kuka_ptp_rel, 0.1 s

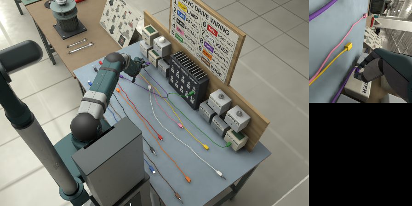R joints 57 81 66 -31 -66, 454 -650 857, -13 -81 -58, 98 -17 2, 3, tips 14 33 125, 16 59 125, 7 45 63. Torso joints 766. Base. Camera -527 183 2158, 44 -40 -80, -68 -73 0

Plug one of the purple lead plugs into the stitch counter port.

PTP_REL {A1 0.12, A2 0.36, A3 -0.94, A4 0.56, A5 -0.08}
GRIP(0.0)
